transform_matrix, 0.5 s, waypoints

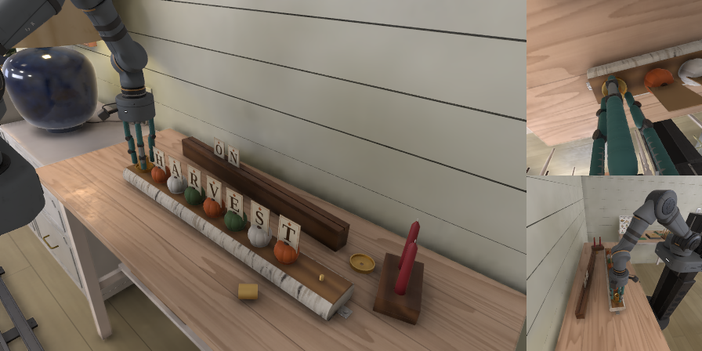R 496 225 75, -1 0 -100, 48 -88 -1, 44. Base. Camera 21 -674 570, 66 58 -49, 67 -74 3
matrix: 0.876 0.482 -0.009 0.496 0.482 -0.876 0.001 0.225 -0.007 -0.005 -1.000 0.075; gripper: 0.044
base: 0.000 0.000 0.000

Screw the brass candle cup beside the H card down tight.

matrix: 0.241 0.970 -0.006 0.496 0.970 -0.241 -0.003 0.224 -0.004 -0.005 -1.000 0.075; gripper: 0.021
